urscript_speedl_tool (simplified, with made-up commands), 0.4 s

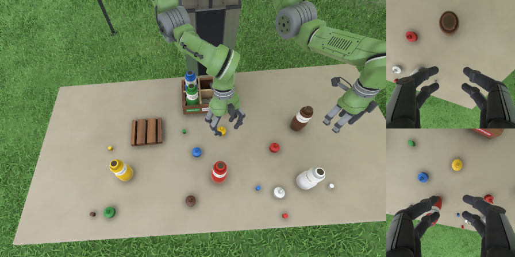R 77 659 360, 9 98 -20, 92 0 40, 47, tips 18 -32 146, 18 32 147, -18 31 146, -18 -31 146. L 457 648 358, 6 99 -10, 87 0 49, 46, tips 19 31 146, 18 -31 147, -18 -31 146, -18 31 147. Base. Camera 1595, -5 88 47, 100 5 0

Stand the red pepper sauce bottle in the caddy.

right: speedl(in_tool([-0.170, -0.137, 0.068, -0.07, -0.04, -0.30]), a=5)
right: rq_move(159)
right: set_thumb([0.000, 0.000, 0.000])
right: set_index([0.000, 0.000, 0.000])
right: set_middle([0.000, 0.000, 0.000])
right: set_ring([0.000, 0.000, 0.000])
left: speedl(in_tool([-0.119, -0.192, 0.050, 0.08, -0.15, 0.60]), a=5)
left: rq_move(161)
left: set_thumb([0.000, 0.000, 0.000])
left: set_index([0.000, 0.000, 0.000])
left: set_middle([0.000, 0.000, 0.000])
left: set_ring([0.000, 0.000, 0.000])
set_base([0.000, 0.000, 0.000])
